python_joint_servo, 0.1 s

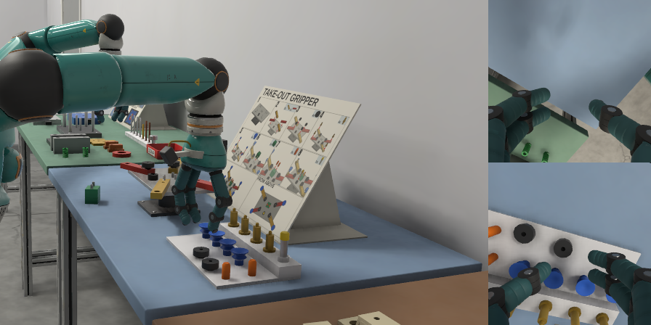R joints 117 97 -82 104 105 -89 -84, 487 -377 921, 0 1 -100, -46 89 1, 40, tips 0 -29 146, 12 28 147, -12 28 147. L joints 134 105 -81 121 -64 101 -94, 392 334 1005, 0 0 -100, -78 -63 0, 41, tips 0 30 145, 12 -29 146, -12 -29 146. Torso joints 366. Base. Camera 250 -1367 1217, 29 94 -19, 96 -29 5
right.servo_j([2.045, 1.688, -1.432, 1.812, 1.838, -1.552, -1.465])
right.gripper.move(0.040)
right.move_thumb(0.000, -0.029, 0.146)
right.move_index(0.012, 0.028, 0.147)
right.move_middle(-0.012, 0.028, 0.147)
left.servo_j([2.337, 1.824, -1.417, 2.105, -1.123, 1.758, -1.640])
left.gripper.move(0.041)
left.move_thumb(0.000, 0.030, 0.145)
left.move_index(0.012, -0.029, 0.146)
left.move_middle(-0.012, -0.029, 0.146)
torso.move(0.366)
base.move(0.000, 0.000, 0.000)

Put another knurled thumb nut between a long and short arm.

right.servo_j([2.022, 1.696, -1.436, 1.796, 1.827, -1.542, -1.548])
left.move_thumb(0.000, 0.029, 0.146)
left.move_middle(-0.012, -0.028, 0.147)
